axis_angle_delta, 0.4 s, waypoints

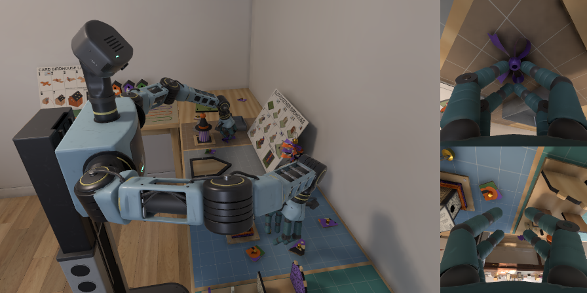R 493 -191 992, -33 -7 -94, 21 -98 0, 29, tips 18 -22 131, 19 22 131, -19 22 131, -19 -22 131. L 513 637 871, 22 21 -95, -68 74 0, 13, tips 19 16 131, 19 -13 131, -19 -7 131, -19 7 131. Base. Camera 248 -726 1636, 13 85 -52, 99 -16 -1

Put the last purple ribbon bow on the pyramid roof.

right position: 0.0 0.0 0.0; thumb: 0.0 0.0 0.0; index: 0.0 0.0 0.0; middle: 0.0 0.0 0.0; ring: 0.0 0.0 0.0
left position: -0.1 -0.3 1.0; gripper: 0.0; thumb: 0.0 -0.4 -0.1; index: 0.0 0.7 -0.2; middle: 0.0 0.6 -0.3; ring: 0.0 -0.7 -0.3
base: 0.0 0.0 0.0
